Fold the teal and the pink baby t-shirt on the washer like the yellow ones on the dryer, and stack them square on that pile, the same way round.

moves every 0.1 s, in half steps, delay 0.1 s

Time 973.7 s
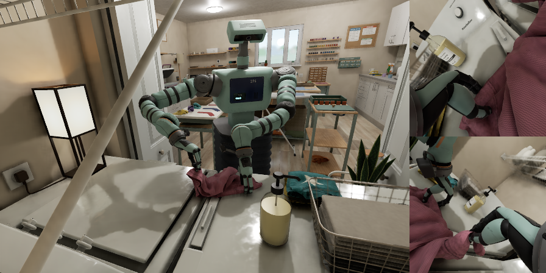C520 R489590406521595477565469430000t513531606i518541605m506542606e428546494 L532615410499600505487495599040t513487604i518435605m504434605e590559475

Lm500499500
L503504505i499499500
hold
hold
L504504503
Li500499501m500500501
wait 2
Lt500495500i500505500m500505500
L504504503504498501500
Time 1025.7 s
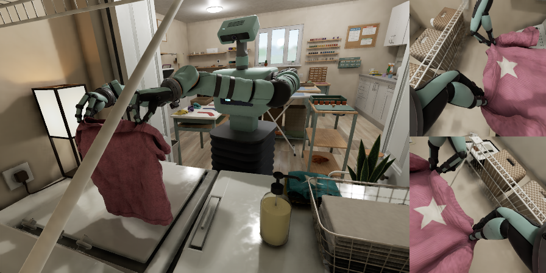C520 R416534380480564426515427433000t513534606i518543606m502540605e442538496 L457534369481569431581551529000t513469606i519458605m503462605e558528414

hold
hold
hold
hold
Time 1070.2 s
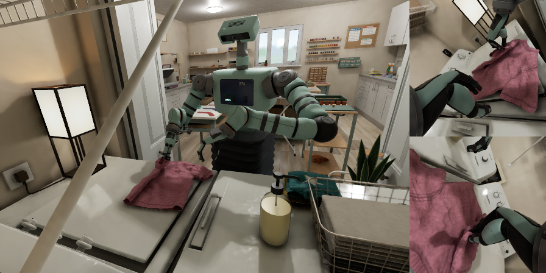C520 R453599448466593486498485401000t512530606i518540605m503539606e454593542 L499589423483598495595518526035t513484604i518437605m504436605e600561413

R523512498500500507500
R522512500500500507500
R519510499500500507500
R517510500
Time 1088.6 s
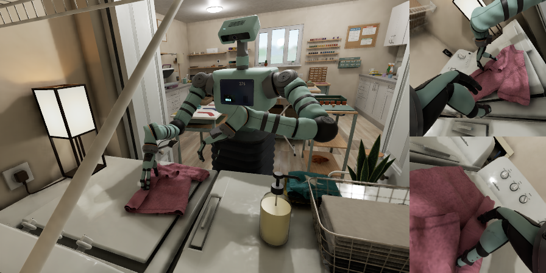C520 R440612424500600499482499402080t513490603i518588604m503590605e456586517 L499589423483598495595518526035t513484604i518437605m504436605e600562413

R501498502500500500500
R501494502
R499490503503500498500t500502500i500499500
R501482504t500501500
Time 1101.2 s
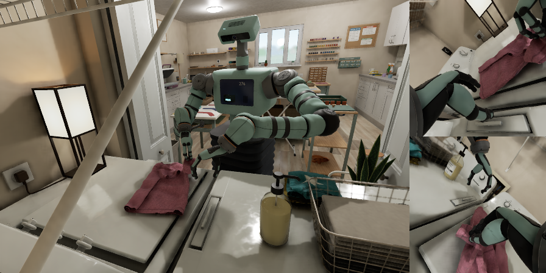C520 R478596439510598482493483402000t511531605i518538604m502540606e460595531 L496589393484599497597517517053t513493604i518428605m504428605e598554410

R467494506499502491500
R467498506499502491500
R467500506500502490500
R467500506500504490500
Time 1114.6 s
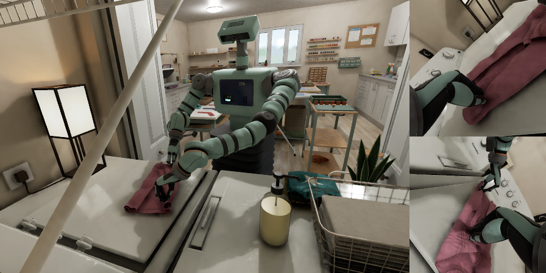C520 R459605444484599499479496402000t511534605i518541605m503541606e450589533 L460609390488599499599512504000t513466606i519458605m504460606e552557424

R492484503497500492500 L497488502500500510500
R492486503497500492500 L497490502500500510500
R495488503497500492500 L498490504498500508500
R497488502498500494500 L498488504500500507500
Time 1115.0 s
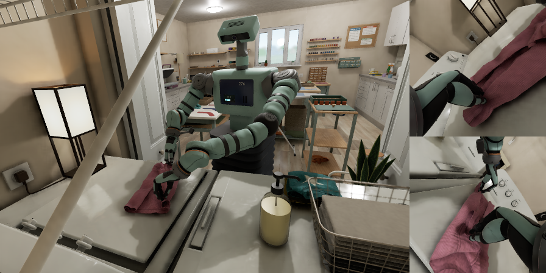C520 R457602444490599497479495402000t511534605i518541605m503541606e449588534 L459607390481598499598519504000t513466605i519458605m504460606e554558424

R498490501498500497500 L499490503499500506500
R498494501499500498500 L501494502499500503500
hold
hold
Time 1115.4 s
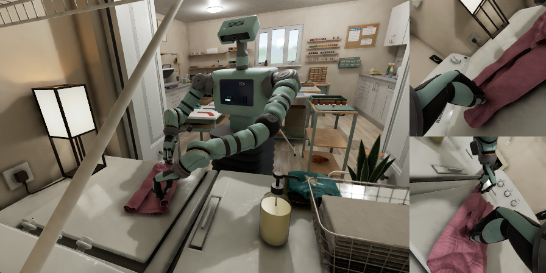C520 R456601444494600496479495402000t511534605i518541605m503541606e448587535 L458606390477597498597523504000t513466605i519458605m504460606e555559423

hold
R499494503499500498500 L501496504499500503500
R495494503498500494500 L499496506
R492494503497500492500 L498496504499500503500
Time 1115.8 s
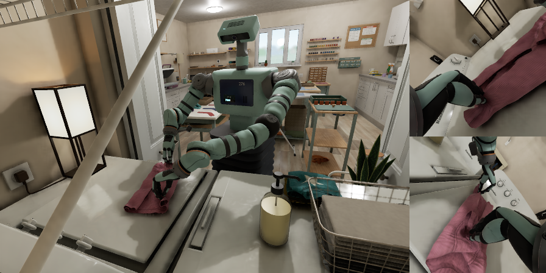C520 R456601444495600496479495402000t511534605i518541605m503541606e448587535 L457606390476597498597524504000t513466605i519458605m504460606e555559423

R491492501497500492500 L498496504501502504500
R490492502497500492500 L498496504501502504500
R490492502496500491500 L497494502499502506500
R490494502498500490500 L495494503500502507500
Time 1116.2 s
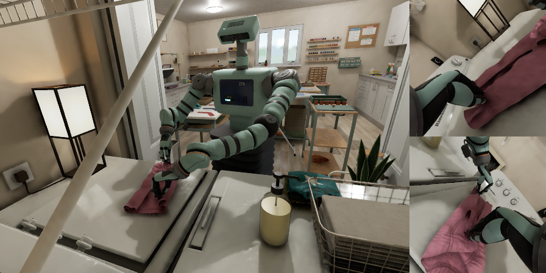C520 R454600444501600493479494402000t511534605i518541605m503541606e447587537 L456605391474596499596526503000t513466605i519458605m504460606e554560424

R487494502496502488500 L496496505500500507500
R485496503496500488500 L496496505500500507500
R486496505496500488500 L495496506500502507500
R488496504496500488500 L495496506500502507500
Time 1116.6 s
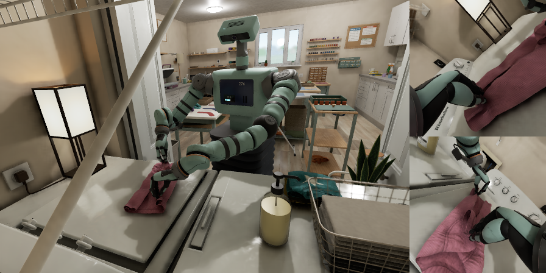C520 R450599445510599491478494403000t511534605i518541605m502541606e445586539 L454605391469595499595531502000t513466605i519458605m504460606e553561425

R485498503495500486500 L496496505498502508500
R485500503496502488500 L496498505498502508500
R485500503495502489500 L496500505500502507500
R488502504495500489500 L496500505500502507500
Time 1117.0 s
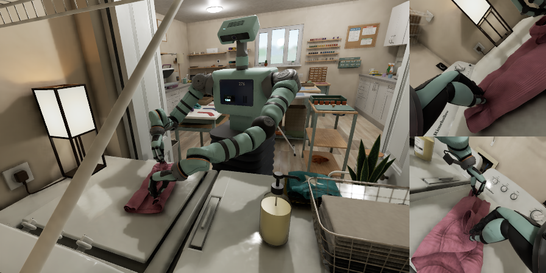C520 R447600445520597488477493403000t511534605i518541605m502541606e445586541 L452605392463593499593537501000t513466605i519458605m504460606e552562426

R490502502496500488500 L498502504499502506500
R490504502498500490500 L498502504501502504500
R490506502496500491500 L496502505501502504500
R492506503496500491500 L499500506499502506500
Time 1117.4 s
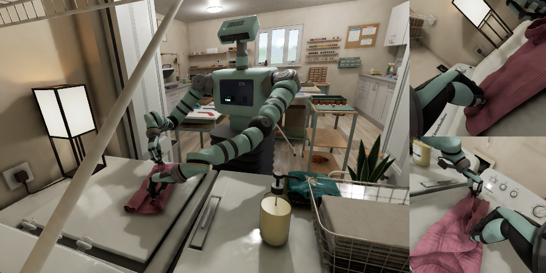C520 R444601445528595486476492403000t511534605i518541605m502541606e445586543 L451607392460592500592540499000t513466605i519458605m504460606e550562428

R494506502497500492500 L499500506499502506500
R494504502498500494500 L501500504
R497502502499502496500 L502500503499500503500
R499500503
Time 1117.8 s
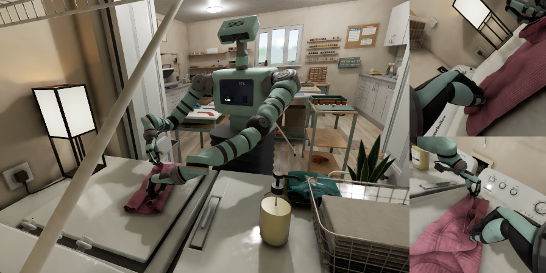C520 R443603445534593484476492403000t511534605i518541605m502541606e445587544 L450608393457590500590543498000t513466605i519458605m504460606e548562430

R501498502499500498500 L504496502501500502500
Re505504494
hold
hold
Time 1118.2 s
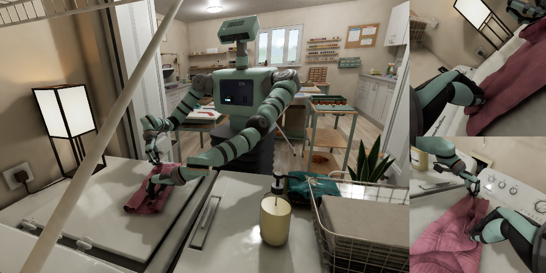C520 R442603446535592483475492403000t511534605i518541605m502541606e446587544 L449608393456590501590544498000t513466605i519458605m504460606e548562430

hold
hold
R504496499
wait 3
R510492500 L508494502
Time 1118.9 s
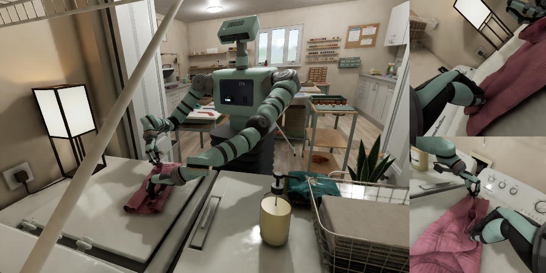C520 R443603445535592483475492403000t511534605i518541605m502541606e446587544 L449608393456590501590544498000t513466605i519458605m504460606e548562430

R516488499 L513492501
R518486497501500502500 L514490500499500498500
R520486498 L516490499
R522486497 L516492499
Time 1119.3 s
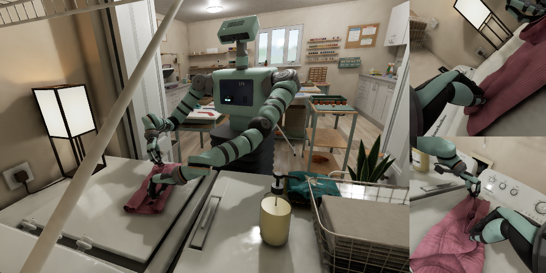C520 R445601445534592483475492403000t511534605i518541605m502541606e446587543 L451607392457590500590543498000t513466605i519458605m504460606e550563429

R522486497499500503500 L516492499501500497500
R522484497 L517492500
R520486498 L517492500501500497500
R519488499 L514492500
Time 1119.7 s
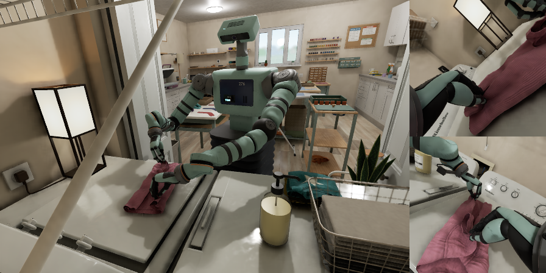C520 R449599444533593483475492403000t511534605i518541605m502541606e446587542 L454606392459591500591541498000t513466605i519458605m504460606e554565427

R516490499501498502500 L512492499501500497500
R514490500 L512494499
R512492499501500502500 L510494500501498497500
R509494499 L508496502501498497500
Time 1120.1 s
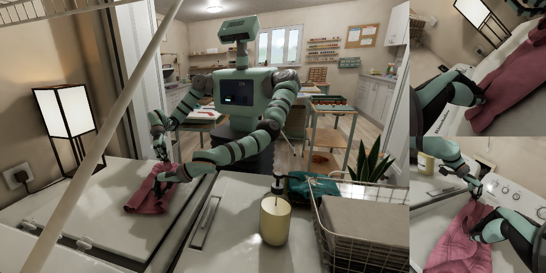C520 R452597444532593484476492403000t511534605i518541605m502541606e446587541 L456606391460592501592540498000t513466605i519458605m504460606e557565425

R507496500 L506496501499500498500
R503498501499500498500
R497502502498500494500 L504498502499502503500
R495504503497500492500 L502500503501502504500
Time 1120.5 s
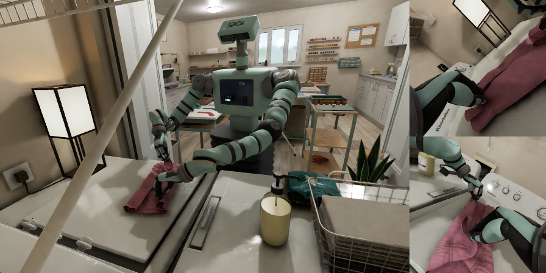C520 R453597443532593484476492403000t511534605i518541605m502541606e446587541 L457606391462592500592538499000t513466605i519458605m504460606e557565425

R492506503497500492500 L501502502501500504500
R492508503498500494500 L501502502499500506500
R491510504498500494500 L501502504
R491510504498500494500 L501500504501502504500
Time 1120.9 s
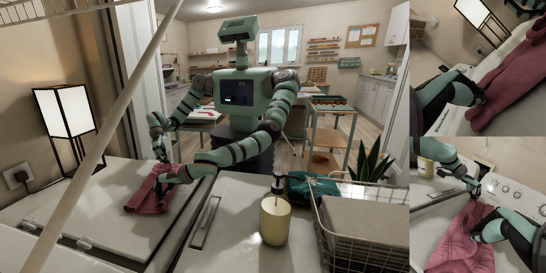C520 R451599444538591483475492403000t511534605i518541605m502541606e447588542 L457607391459591500591541498000t513466605i519458605m504460606e557566426

R490508502499500496500 L499500503
R491506501499500496500 L499502503499500503500
R492506503 L499500503499500503500
hold
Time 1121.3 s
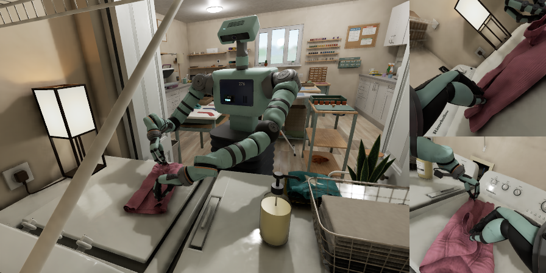C520 R449601444541589482475492403000t511534605i518541605m502541606e447588543 L456608391457590501590543498000t513466605i519458605m504460606e556567427

R501498502
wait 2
Rt504524489i498485493m502492495 Lt503475489i498513494m500508495
Rt503510495i499498498m501502498 L501496502t501491496i499500499m499495499
Rt502489499i500515501m500515500 Lt500514500i500483502m499476502
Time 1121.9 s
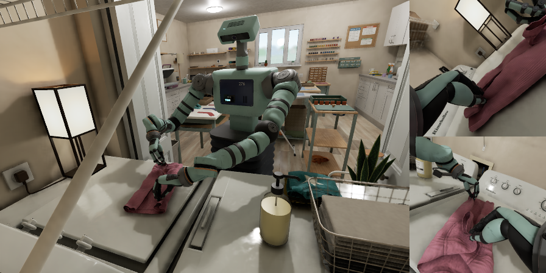C520 R448602444542589482475492403000t511534605i518541605m503541606e447588544 L455608391456590501590544497000t512466605i518458605m504460606e556567427

Rt502479499i500520500m499522499 Lt500526499i501476500m500475500
Rt502476500i500523499m500519499 Lt500527499i500479499m500476499
Rt500485500i500514499 Lt500516499i500485498m500488498
Rt500495500i500506500m500504500 Li500493499
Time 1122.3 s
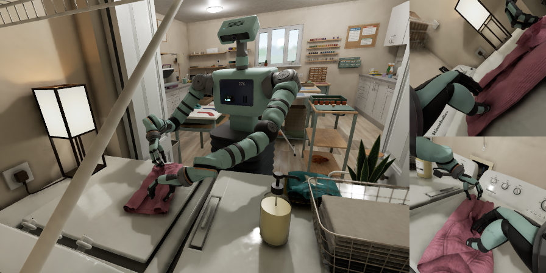C520 R448602444542589482475492403030t513518604i518560605m504561605e447588544 L455608391456590501590544497037t513486605i518437606m503436606e555566427

Li500497500
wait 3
R501496502
L502496503
R501496502
L501494502
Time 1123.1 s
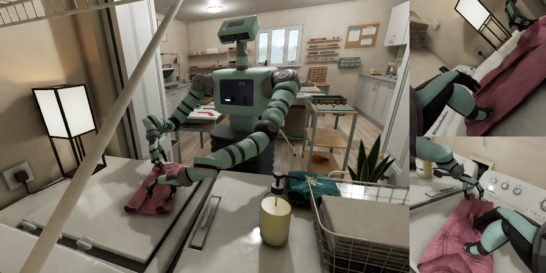C520 R448602444542589482475492403040t513513604i518566605m504565605e447588544 L455608391456590501590544497049t513491604i518430605m503430605e555566427

R500496500
L504494502
R501496502 L504494502
R499496503 L504494502500498500500
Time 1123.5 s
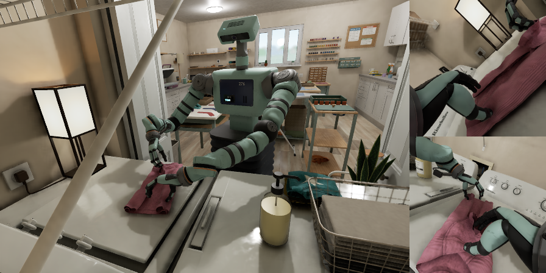C520 R448602444542589482475492403040t513513604i518566605m504565605e447588544 L455607391456590501590544497049t513491604i518430605m503430605e555566427

R499492503499500503500 L504490502501496497500
R499490503502500506500 L504488502501494494500
R498486501503500508500 L504484502500492493500e510486486
R498482501501500509500 L504482502500490493500
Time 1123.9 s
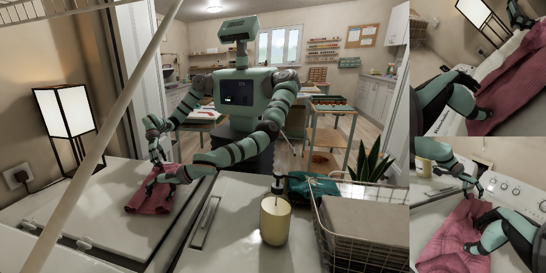C520 R447601445540590482475492403040t513513604i518566605m504565605e446587544 L455606391458591500591542500049t513491604i518430605m503430605e556566426

R498480501501500509500e497496492 L504480502500490493500
R498482501501500509500 L505480504500492493500
R499482503500500507500 L507482503500490493500
R501484502502500506500 L506486501503486493500
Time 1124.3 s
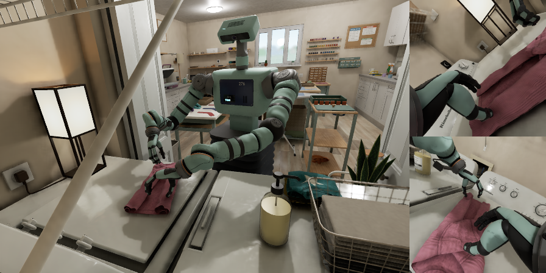C520 R446598445534593483476492403040t513513604i518566605m504565605e445586543 L456603391464593497593536507049t513491604i518430605m503430605e559563423

R503486501503498508500 L506488501504480492500
R504486499501498509500 L505490504504476492500
R506488501500498507500 L506490505504474492500
R504488502500498507500 L506490505504474492500
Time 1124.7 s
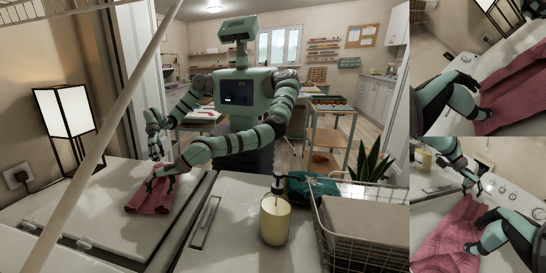C520 R446595445529595485477491403040t513513604i518566605m504565605e443585542 L456601391470595495593531521049t513491604i518430605m503430605e561560420

R504488502501498509500 L505490507505474494500
R506488501501498509500 L506492508505474494500
R506488501501498509500 L507492507504474492500
R507490500503498508500 L507492507503474493500
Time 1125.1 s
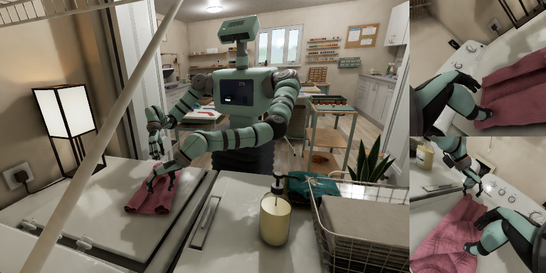C520 R446594445523596486479491403040t513513604i518566605m504565605e442583541 L457600392476597493588524540049t513491604i518430605m503430605e560560421

R507490500502498506500 L507492507503474493500
R507490500500498507500 L508492509504474492500
R509490499501498509500 L507492510504474492500
R510490500501496509500 L507492510504474492500
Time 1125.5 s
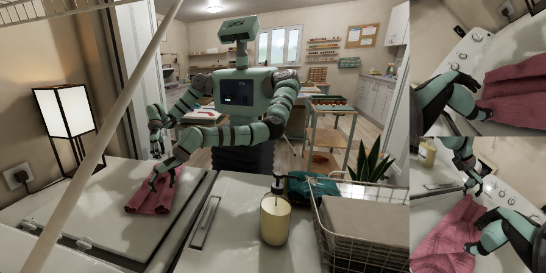C520 R447592445518598487481491402040t513513604i518566605m504565605e441582540 L459599393484598491580518557049t513491604i518430605m503430605e558561422

R510492500500496507500 L508494512504474492500e481494508
R510492500500498507500 L510496510504474492500
R512492499501498509500 L510496510504474492500
R512494499 L508494509504478495500
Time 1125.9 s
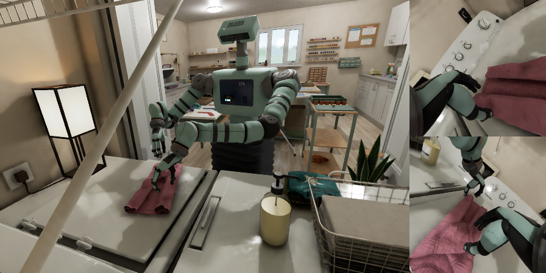C520 R448591445512599488484490402040t513513604i518566605m504565605e441582539 L460599395491599492568512572049t513491604i518430605m503430605e555560424

L506496505501488497500
R503496501501500502500
R503496501
L503496501
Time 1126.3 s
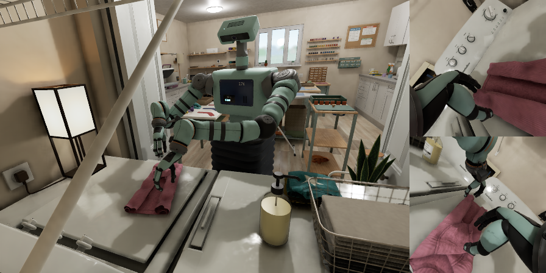C520 R449591444510599489485491402040t513513604i518566605m504565605e441581538 L461598396494600493560509579049t513491604i518430605m503430605e553561426

hold
Rt500498500i500501500m500502500 Lt500501500i500499500m500499500
R499498503t500496500i500504500m500504500 L503498501500496500500
R495502506501500502500 L504498499502492499500
R491504508502498503500 L505498497502490499500
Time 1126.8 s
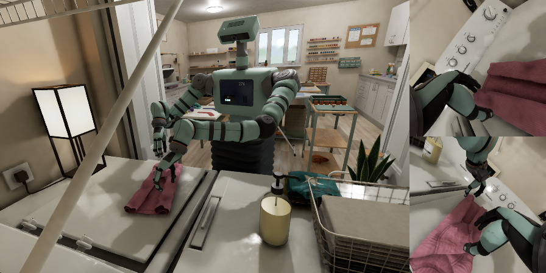C520 R449591444509599489485491402043t513511604i518567605m504567605e441581538 L461599396495600493559509580050t512492604i518429605m503430605e552561426

R491504508502498503500 L505500497503488501500
R488506508504500502500 L508502497502486499500
R488508508505498504500 L508502497502484499500
R490510510503498505500 L505502497502482499500
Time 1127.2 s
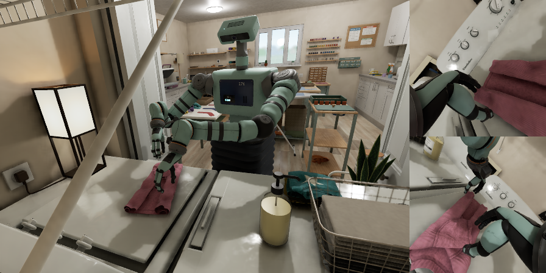C520 R447592446508599491485493401047t513509604i518569605m504569605e440581540 L462599396496600494552507585050t512492604i518429605m503429605e551561427

R490512510503498505500 L505504497502480499500
R490512510506498505500 L505504497503480498500
R491514508506498505500 L505506497504480499500
R493516507505498504500 L503506498503478501500
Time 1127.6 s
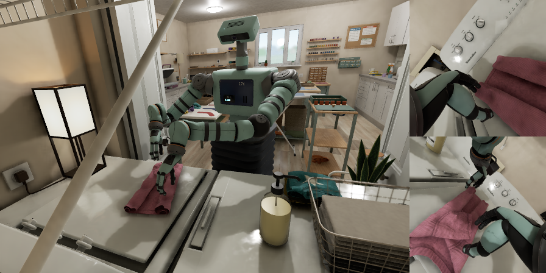C520 R444596448504600495487496401047t513509604i518570605m504569605e439580541 L462601394498600496539505592050t512492604i518429605m503429605e547560430

R495516506505498504500 L505508497502478499500
R496516505503500505500 L504508499502482499500
R499518506503500505500 L504510499502488499500
R502518503e513512501 L503510501502494499500
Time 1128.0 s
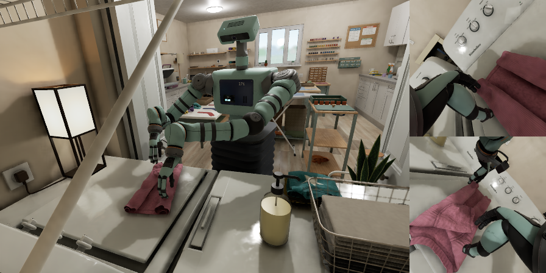C520 R441600449501600499489499401047t513509604i518570605m504569605e440581542 L463603394499600498524502597050t512492604i518429605m503429605e543559433

R502520503 L503512501
R501520502 L503512501
R501518502 L501512502
R501514502 L501510502
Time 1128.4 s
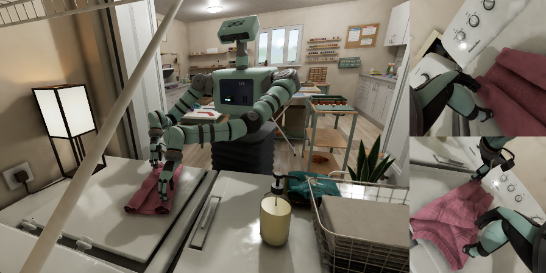C520 R441605450500600500489500401047t513509604i518570605m504569605e442583543 L462607394500600499522501598050t512492604i518429605m503429605e541559435

R501512502 L498508501
R501510502 L498506501
R501508502 L499504503
R501504502 L499504503
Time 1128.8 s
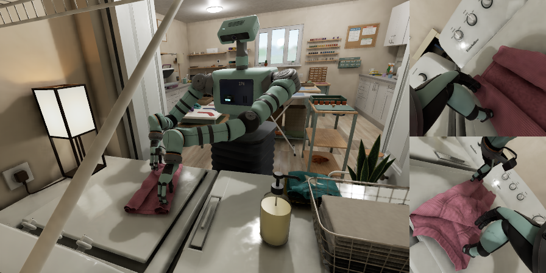C520 R441609450500600500489500401047t513509604i518570605m504569605e443584544 L461609394500600499522501598050t512492604i518429605m503429605e540558436

R502502499 L499502503
R502502499
L503498501
hold
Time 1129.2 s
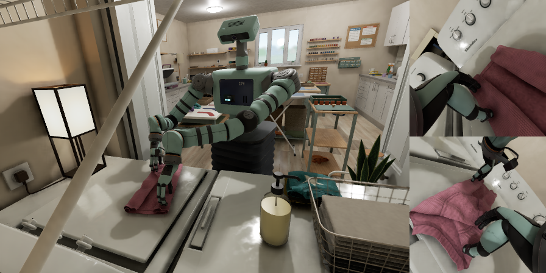C520 R440610450500600500489500401047t513509604i518570605m504569605e443585544 L461610394500600499522501598050t512492604i518429605m503429605e538558437

hold
Rt500499500i500501500m500501500 Lt500501500i500499500m500498500
R504498502t500497500i500502500m500503500 L504498502t500503500i500497500m500497500
R503502501i500502500 L504502502
R503502501 L504504502
